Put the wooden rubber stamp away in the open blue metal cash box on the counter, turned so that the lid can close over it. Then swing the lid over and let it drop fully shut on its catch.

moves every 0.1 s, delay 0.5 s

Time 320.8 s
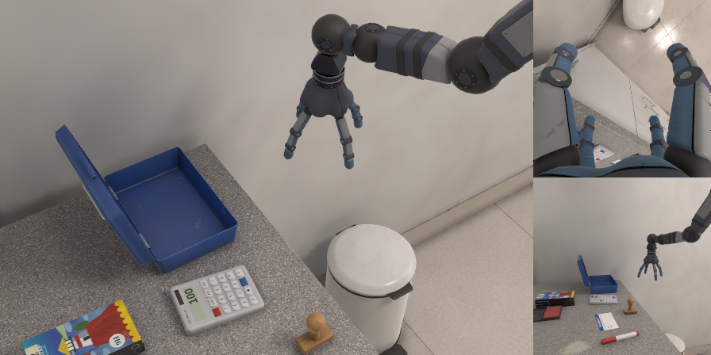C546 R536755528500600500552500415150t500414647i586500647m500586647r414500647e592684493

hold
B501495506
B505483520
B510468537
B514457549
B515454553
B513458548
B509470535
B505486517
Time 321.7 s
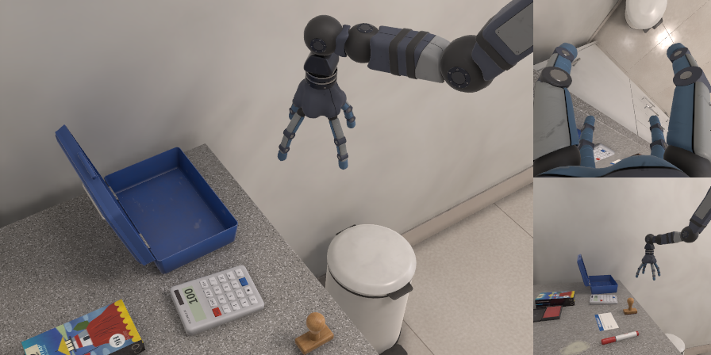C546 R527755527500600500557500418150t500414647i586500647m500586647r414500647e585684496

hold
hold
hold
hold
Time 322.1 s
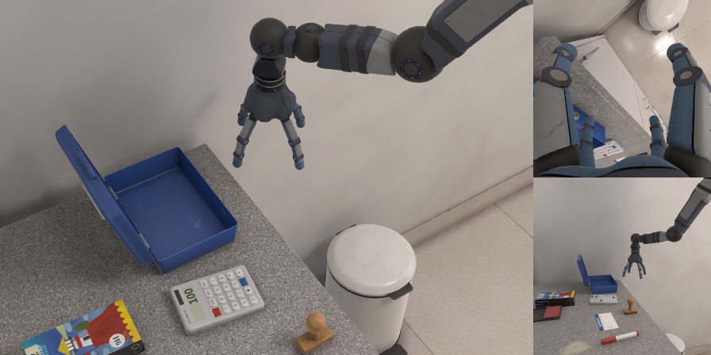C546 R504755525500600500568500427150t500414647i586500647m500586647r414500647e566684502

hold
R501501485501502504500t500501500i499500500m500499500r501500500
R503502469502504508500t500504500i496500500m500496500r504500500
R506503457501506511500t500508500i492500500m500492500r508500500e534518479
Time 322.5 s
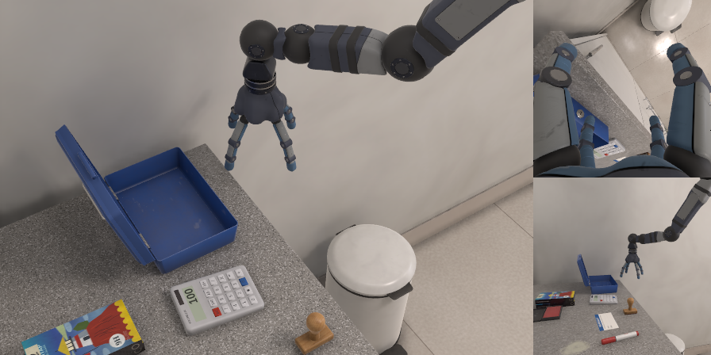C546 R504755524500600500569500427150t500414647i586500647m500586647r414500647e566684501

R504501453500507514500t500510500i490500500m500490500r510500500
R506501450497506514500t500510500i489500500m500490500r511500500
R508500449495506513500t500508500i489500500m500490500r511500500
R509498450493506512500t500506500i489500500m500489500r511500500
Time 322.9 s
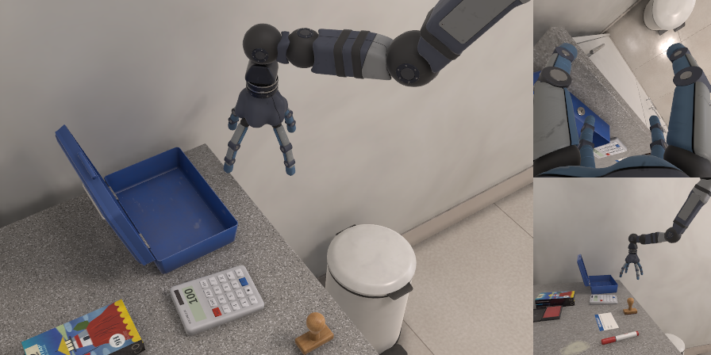C546 R504756517494600502566505425150t500416647i584500647m500584647r416500647e571688497

R511497449492505511500t500505500i489500500m500489500r511500500
R512495451490505509500t500506500i489500500m500489500r511500500
R512495451487504507500t500507500i489500500m500489500r511500500
R512495452485503505500t500508500i489500500m500489500r511500500
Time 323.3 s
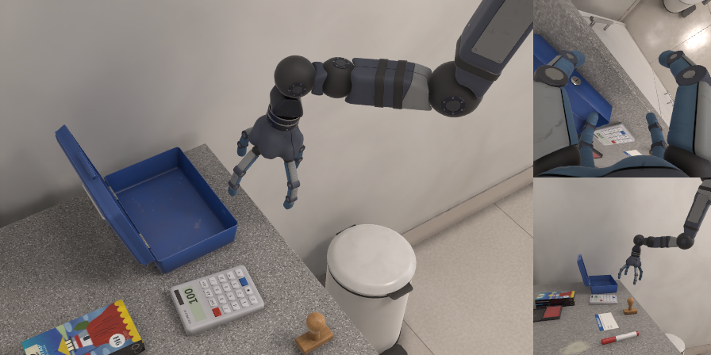C546 R506755496474597501556516419129t500428647i571500647m500572647r429500647e588694488

R514496452483502503500t500508500i489500500m500489500r511500500
R514498455482500500500t500508500i489500500m500489500r511500500
R513500459482499497500t500509500i490500500m500489500r510500500
R512500464483498495500t500509500i495500500m500495500r505500500
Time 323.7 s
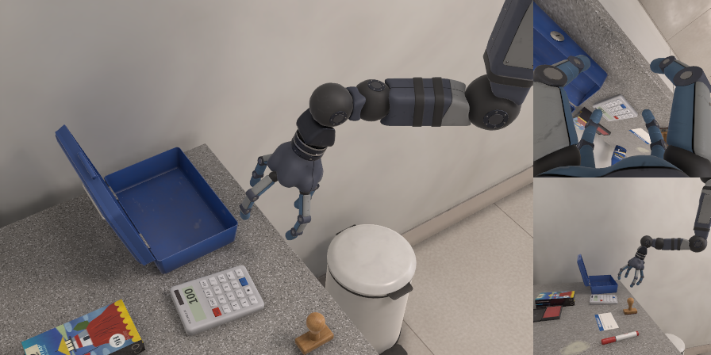C546 R510753473460591490547511413109t500435647i559500647m500559647r441500647e601696484

R513501469483497493500t500509500i496500500m500495500r504500500
R513501474483496492500t500509500
R512500477484496491500t500505500
R511499479485496490500t500501499i498500499m500498499r502500499
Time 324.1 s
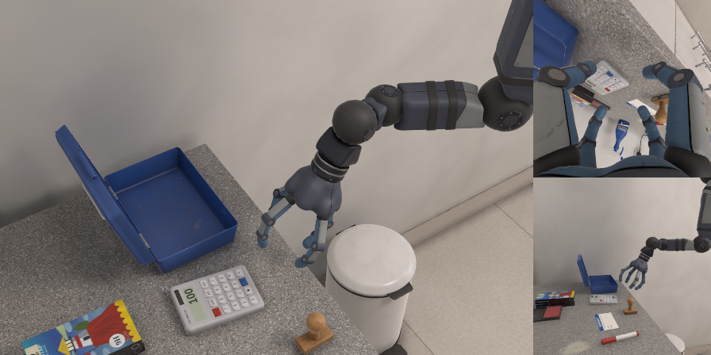C546 R517751451460585465546486412083t500446647i545500647m500545647r455500647e603696484

R510498481486496491500t500504499i493500498m500493498r507500498
R508498484487496492500t500503500i499500500m500500499r501500500
R506499486488497493500m500501500
R503500488490498494500
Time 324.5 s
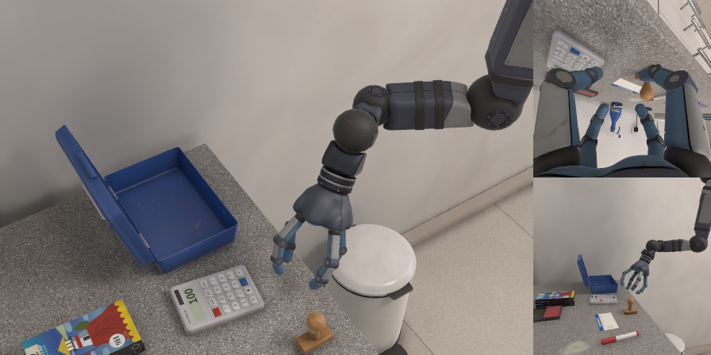C546 R522751439469578446546463420071t500455647i543500647m500543647r457500647e598696485

R503502490492498495500i502500500
R501502494496498497500r499500500
hold
R500500500
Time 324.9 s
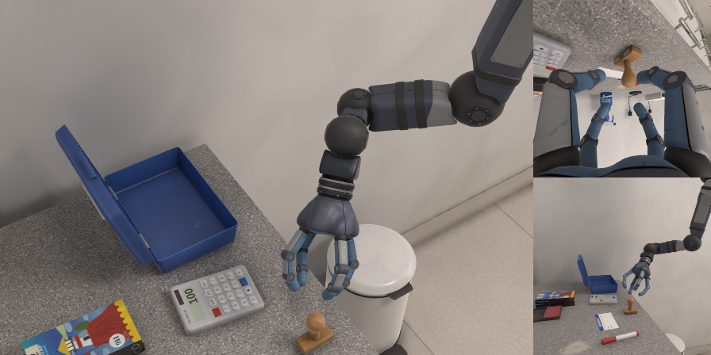C546 R526750431481569430545442432066t500458647i540500647m500540646r460500647e591695486

hold
R500501500t500502500i498500500m500499500r502500500
R499504499500496500500t500506500i495500500m500496500r506500500
R497507497500492500500
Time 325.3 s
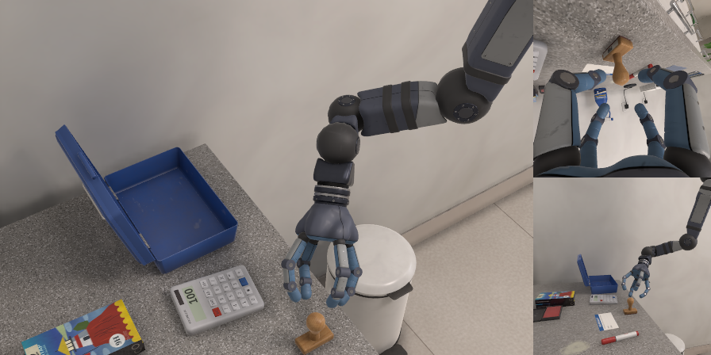C546 R527750428486564425543435437067t500458647i542500647m500541646r458500647e587694486

R495509495500491500500t500506500i495500500m500496500r506500500
R497511493500491500500t500506500i495500500m500496500r506500500
R498512492500492500500t500505500i495500500m500496500r506500500
R498512491500493500500t500506500i495500500m500496500r506500500
R499510491500495500500t500505500i495500500m500496500r506500500
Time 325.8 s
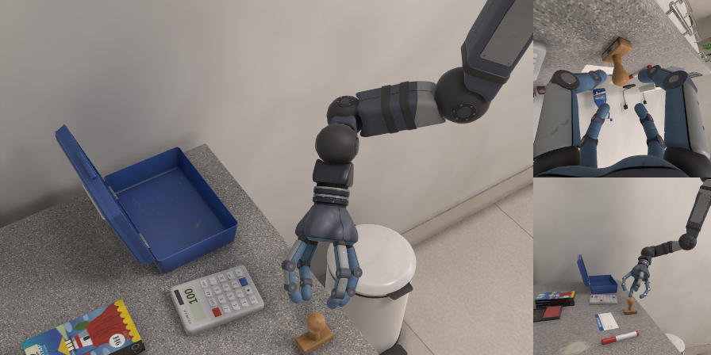C546 R527751427489564424546435439062t500462647i540500647m500540646r461500647e583693487

R499508492501498500500t500505500i495500500m500496500r506500500
R500505495t500505500i495500500m500496501r506500500
Rt500505500i495500500m500496501r506500500
R500500500500500500500t500505500i495500500m500496500r506500500
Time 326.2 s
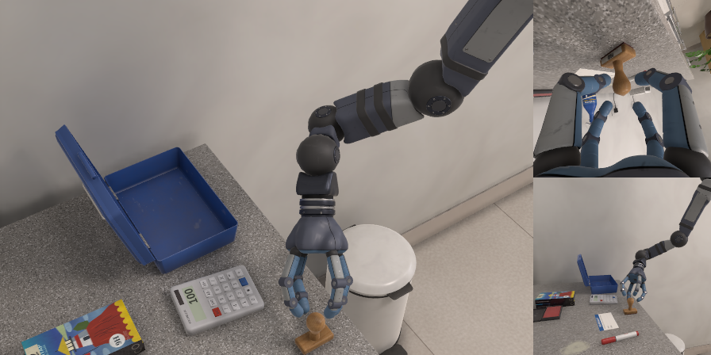C546 R526757424501564423554435446049t500469647i533500647m500534646r469500647e572689486

Rt500505500i495500500m500494500r506500500
Rt500505500i495500500m500494500r506500500
Rt500505500i495500500m500495500r506500500
Rt500501499i499500499m500498499r502500499
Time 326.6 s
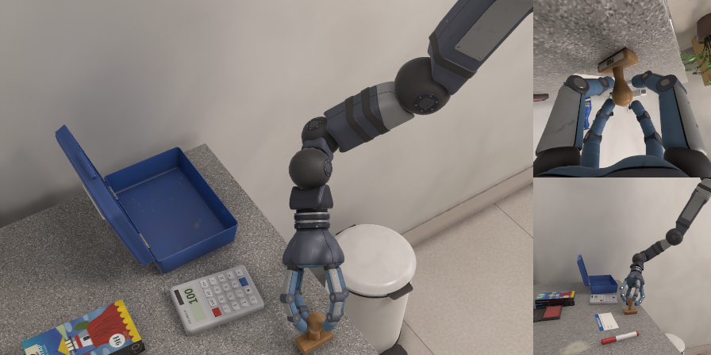C546 R526759421502564423555435447040t500475647i529500647m500531647r474500647e569688485

Rt500508496i489500495m500488495r512500494
Rt500515492i479500489m500477489r522500488
Rt500520489i472500484m500471484r528500483
R499499501m500472485
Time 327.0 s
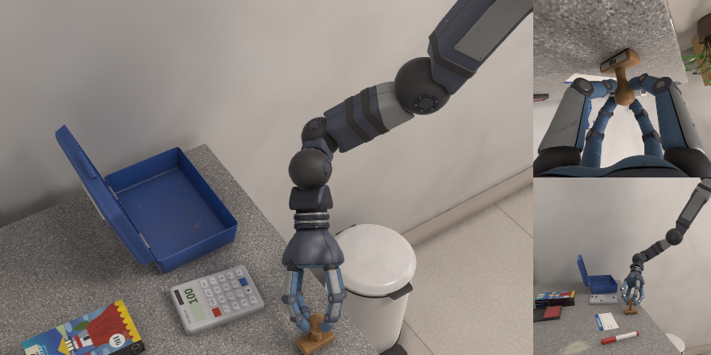C546 R526759421502564423555435447030t500480647i524500647m500526648r480500648e569688485

R496492503502499503500r526501484
R490484506505498507500
R483480510507498509500i473499485
R476480514509498511500
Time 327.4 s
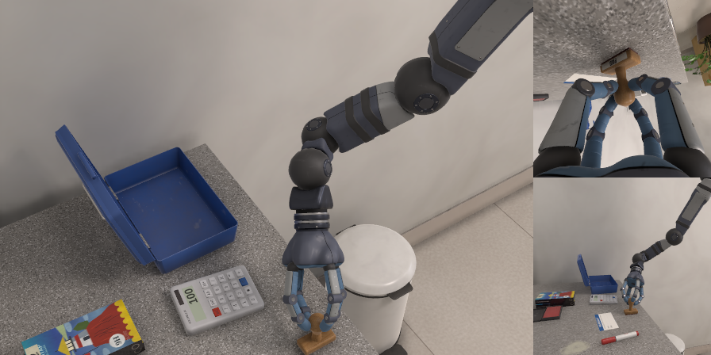C546 R526759421502564423555435447026t500482646i523500646m500524646r483499646e569688485

R471482517510498513500
R470483519511497514500
R469485522511497514500
R468488524511498513500
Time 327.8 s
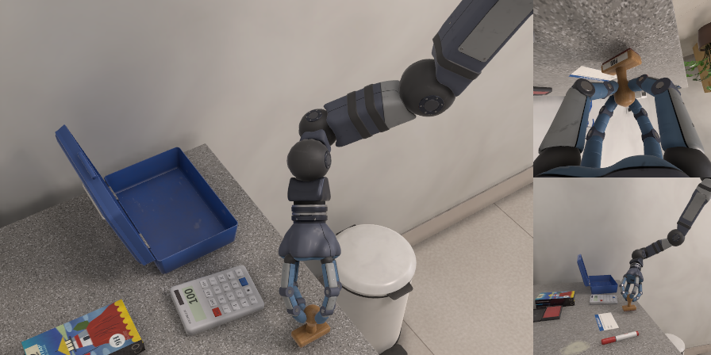C546 R521754424498569428561444444026t500482646i523500646m500524646r483499646e572689485

R468490525511498513500
R468492526511497513500
R468494528512497513500
R468495529513497513500i473498485r525503484
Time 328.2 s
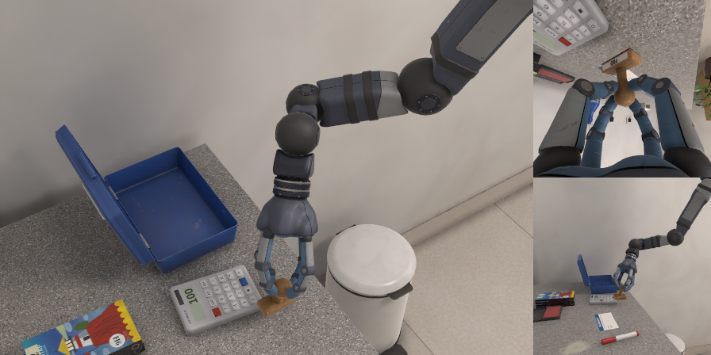C546 R508746433485579440573468439026t500482646i523500646m500524646r483499646e570688486

R469497529513497513500
R469499531513497512500
R470501532513497512500
R470503533513497512500
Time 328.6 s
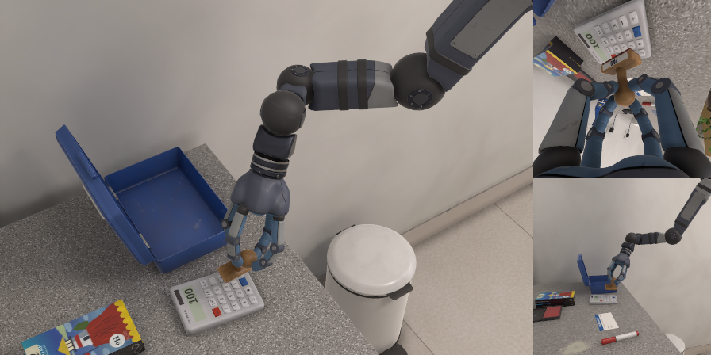C546 R493743446471584454579494439026t500482646i523500646m500524646r483499646e567687487

R472507533514498511500
R473510532515498511500
R477512530515499511500
R479513528515499510500
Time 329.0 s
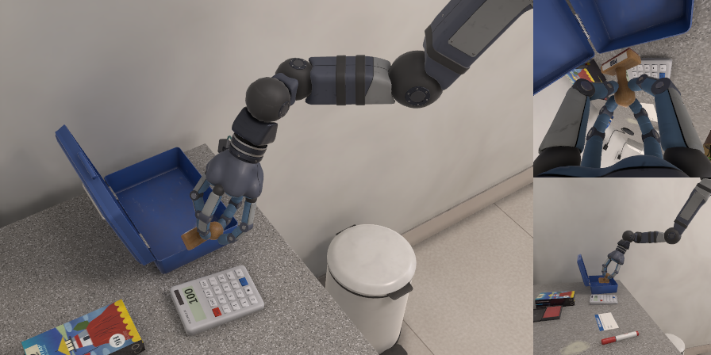C546 R479742460458585469581520445026t500482646i523500646m501524646r483500646e567686488

R483515523514500509500
R486514519512500508500
R490515514511500507500
R492514509509500506500
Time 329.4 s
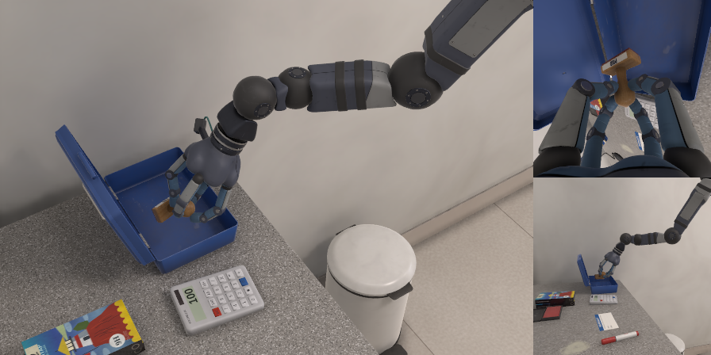C546 R467746475446582485578543455026t500482646i523500646m501524646r483500646e567686486

R497510504506500503500
hold
hold
R500500499
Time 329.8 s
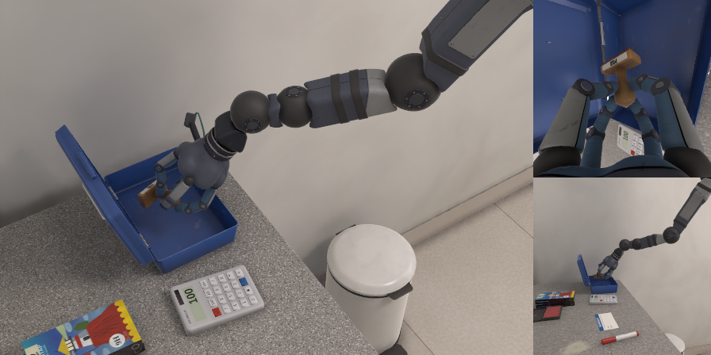C546 R460752485437577499573559465026t500482646i523500646m501524646r483500646e564685484

R500502499
R500510500
R500519501
R500520500
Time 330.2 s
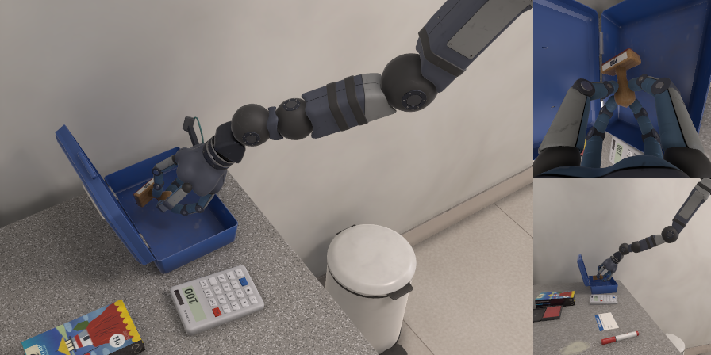C546 R459754486435576503571563469026t500482646i523500646m501524646r483500646e563685483

R500518500t501518490r524503486
R500514500
R500510500
hold
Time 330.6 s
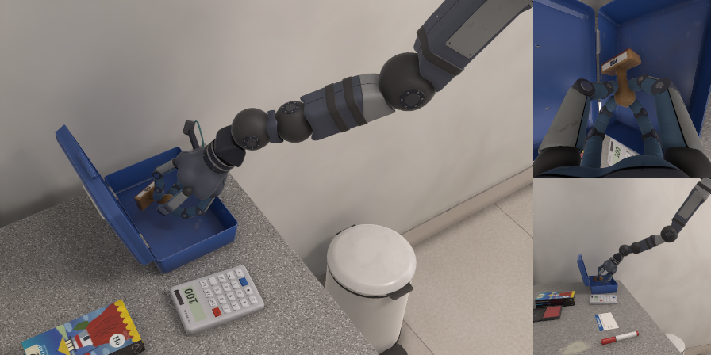C546 R459759486435576503571563469026t500482646i523500646m501524646r483500646e561683483

R500501500
hold
hold
Rt501514493i479498490m500479491r519502490
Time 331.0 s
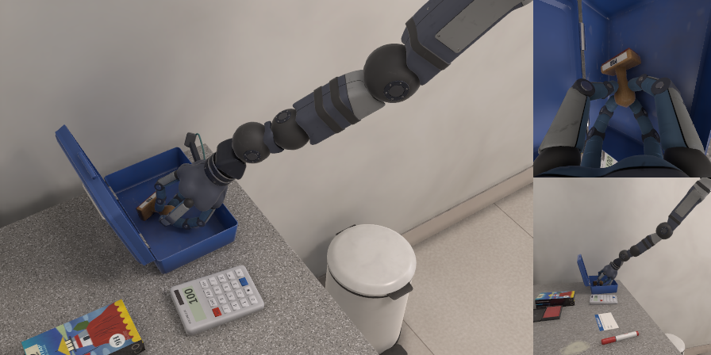C546 R459766486435576503571563468026t500482646i523500646m501524646r483500646e555679483

Rt500505498i492499497m500493497r507501497
Rt500499500i501500500m500500501r499500500
Rm500501500
hold
Rt500500499i500500499m500500499r500500499
Rt500497499i502500499m500502499r498500499
Rt500491500i507500500m500507500r491500500
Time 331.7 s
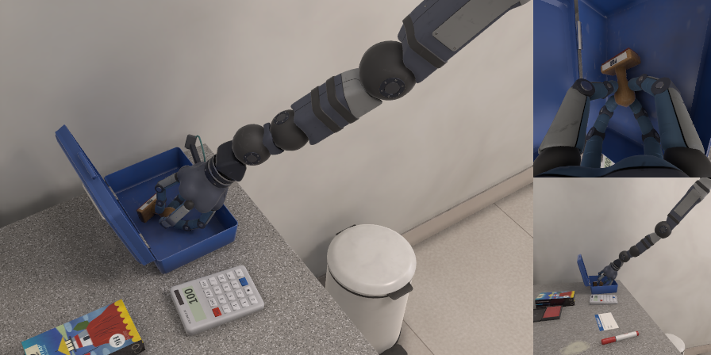C546 R459766486435576503571563468028t500481647i524500646m501525646r482500646e554679483

Rt500489500i510500500m499510500r486500500
Ri507500501m499508501r489500501
Rt500496500i503500500m499504500
Ri499500500m500503500
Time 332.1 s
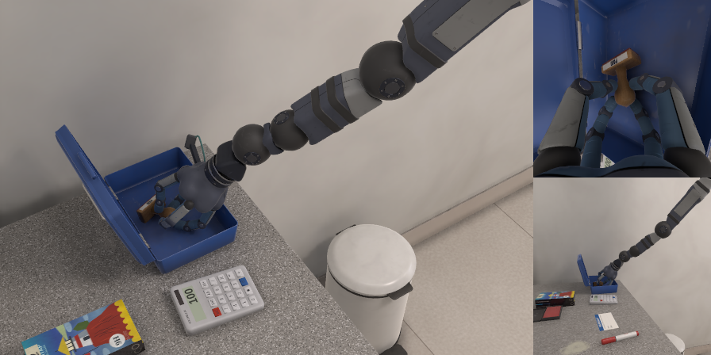C546 R459766486435576503571563468031t500479646i526500646m501527646r481500646e554679483

Ri498500500m500504500
Rm500504501
Rm500505501
hold
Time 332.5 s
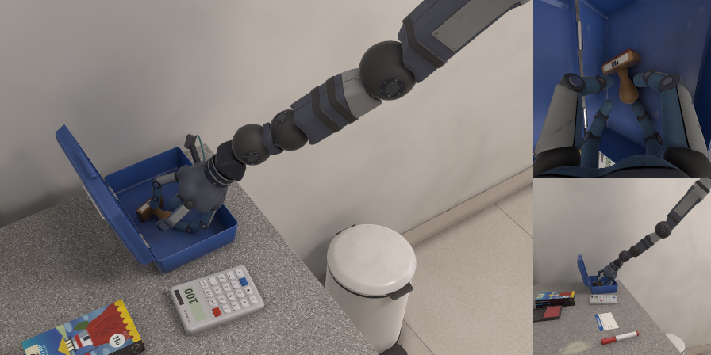C546 R459766486435576503571563469049t500468646i532500646m500533646r468500647e554679483

Rm500505502
R501499500t500497500i503500500m500509502r497500500
R502489499498501501500t500493500i506500500m500514501r494500500
R503477498496502501500t500490500i510500500m500518500r490500500
R501463497494504501500t500489500i511500500m500512499r489500500
R496452494491505501500t500489500i512500500m500508499r488500500
R492449491489506502500t500489500i512500500m500507500r488500500
R488448489489507502500t500489500i512500500m500509500r488500500
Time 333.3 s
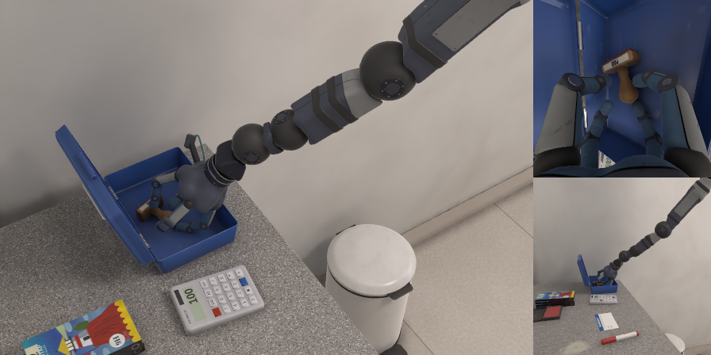C546 R459763486434575503571563467058t500466646i534500646m500540647r466500647e558681484

R485449487488507502500t500488500i513500500m500511500r487500500
R482450485488508502500t500488500i513500500m500511500r487500500
R480452483488508501500t500488500i512500500m500512500r488500500
R478454480488508501500t500489500i512500500m500512500r488500500
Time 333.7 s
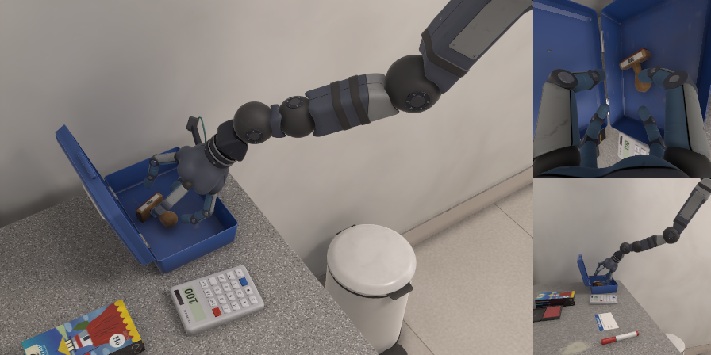C546 R459747484434575499568560457082t500454646i545500646m500552646r455500647e566686484

R475457479487509501500t500489500i512500500m500512500r488500500
R472460475487509502500t500490500i512500500m500512500r488500500
R469465472487508502500t500489500i512500500m500512500r488500500
R466471471486508501500t500489500i512500500m500510500r488500500
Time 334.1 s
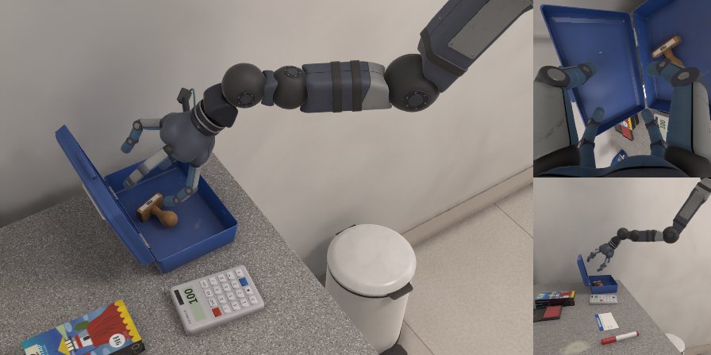C546 R452725477431572494559552439108t500440646i560500647m500563647r441500647e561683483

R463478470485509501500t500491501i511500500r489500500
R463485468485510501500
R469495472486510501500t500496500
R476503477486509502500
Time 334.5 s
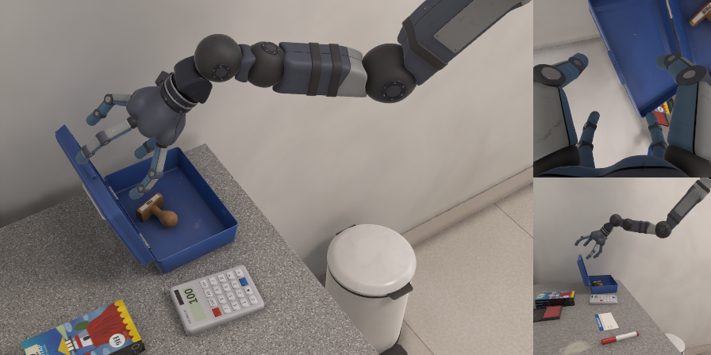C546 R440706467428568490549540422136t500427647i574500647m500578647r426500647e549674479

R487512485488509501500r501500500
R495517490490508500500
R501520496492507499500
R504519500494505498500
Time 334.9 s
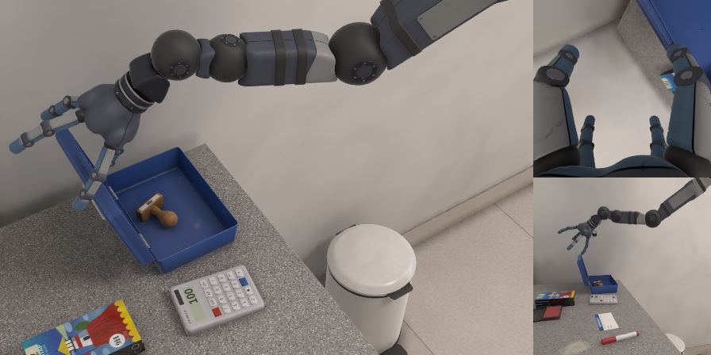C546 R424697454425564485536521409150t500416647i587500647m500586647r413500647e536658473

R504513501497503498500
R501505501
R500501500500500500500
R500500500
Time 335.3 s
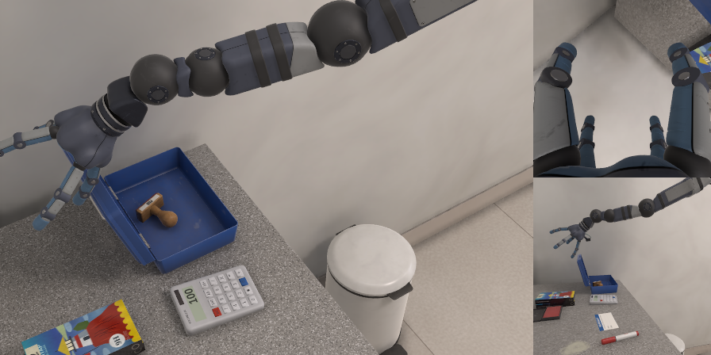C546 R419703448422561484523505403150t500414647i587500647m500586647r414500647e532651470

hold
R503501502
R508504505
R514503509
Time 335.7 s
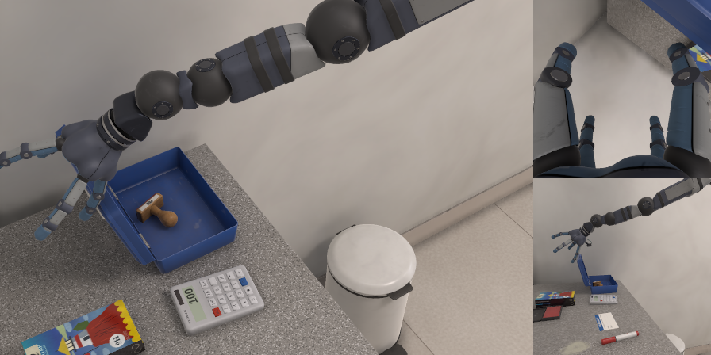C546 R420707448423562485520500402150t500414647i587500647m500586647r414500647e531650470

R517499511
R522498514i502499498
R525498516i505498497
R528500518i508498496
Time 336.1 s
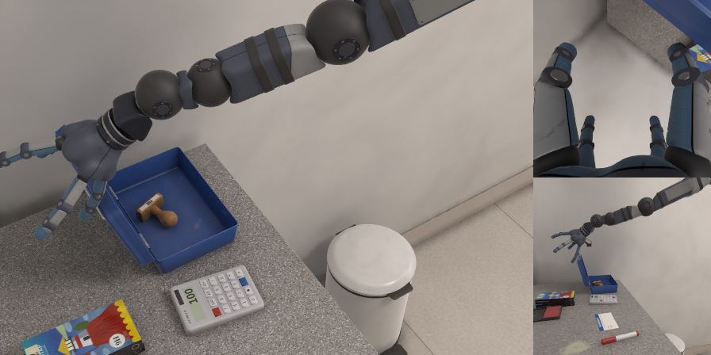C546 R421708448423562485520500402150t500414647i587500647m500586647r414500647e534655470

R529503519i511497496
R530507520i513497495
R530510520i513497495
R529514519i513498494
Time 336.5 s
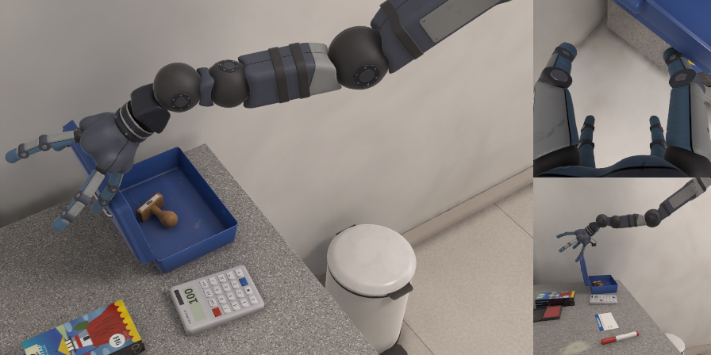C546 R429706453423561485519500402150t500414647i579502649m500586647r414500647e545669474

R526510516i503500499
R524507516i497501502
R522504515i495501503
R519497512
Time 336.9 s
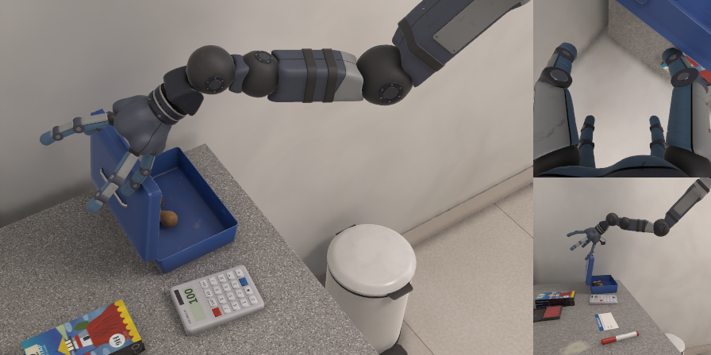C546 R443707462424563485519500402150t500414647i587499646m500586647r414500647e556680480

R516490510i497501501
R509490506
R503496502
hold
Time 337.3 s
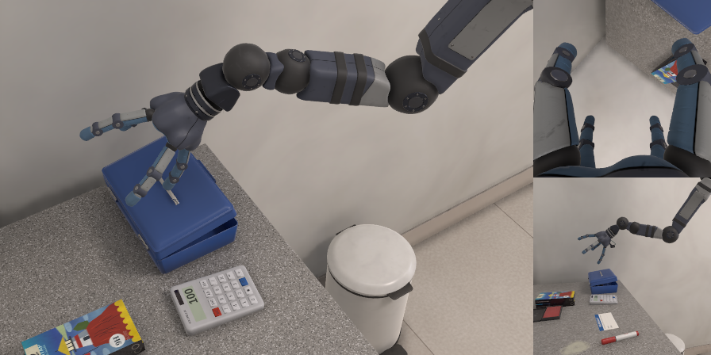C546 R454710469423562485520500402150t500414647i589499646m500586647r414500647e567687484

hold
hold
hold
hold
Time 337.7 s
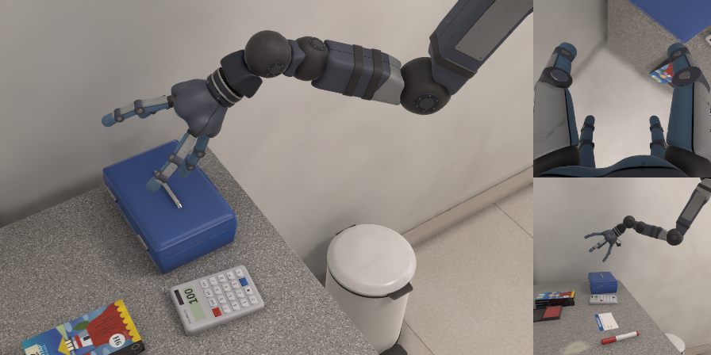C546 R459706471423562485520500402150t500414647i586500647m500586647r414500647e570688485

hold
hold
hold
hold
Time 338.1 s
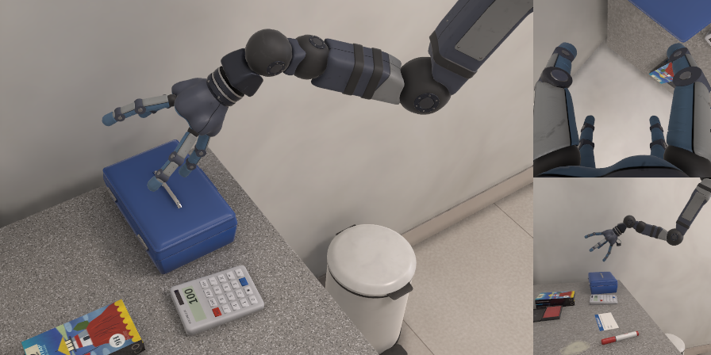C546 R459706471423562485520500402150t500414647i586500647m500586647r414500647e570688485

hold
hold
hold
hold
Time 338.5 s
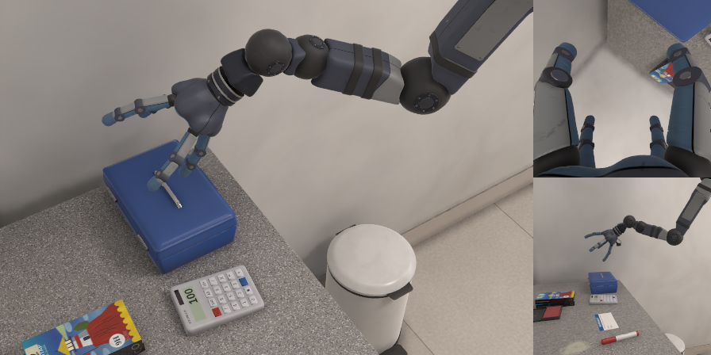C546 R459706471423562485520500402150t500414647i586500647m500586647r414500647e570688485

done
